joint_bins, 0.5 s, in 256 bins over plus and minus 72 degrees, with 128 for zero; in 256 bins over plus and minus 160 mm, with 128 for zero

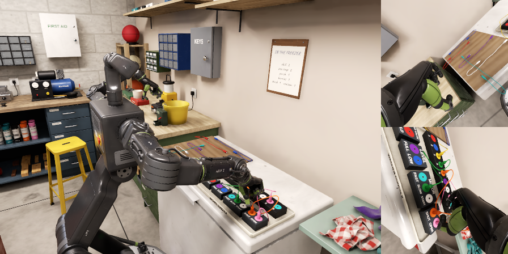R joints 59 103 -75 114 85 -34 -25, 383 -486 91, 15 -31 -94, 84 54 -4, 12, tips 17 28 106, 18 66 108, 6 44 73, -10 41 65, -21 39 58. L joints 91 95 -52 121 104 -87 18, 336 371 323, -2 -6 -100, -97 23 0, 34, tips 16 -11 116, 16 -76 108, 6 -44 74, -10 -40 66, -21 -39 60. Torso joints 430. Base. Camera -215 -1043 686, 47 81 -34, 86 -50 0

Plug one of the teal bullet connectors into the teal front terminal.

143 137 151 138 155 93 130 31 128 129 127 128 127 128 128 128 128 128 128 129 128 128 129 117 118 120 141 96 137 181 37 129 118 126 129 134 127 128 128 128 128 128 127 128 128 128 127 128 128 128
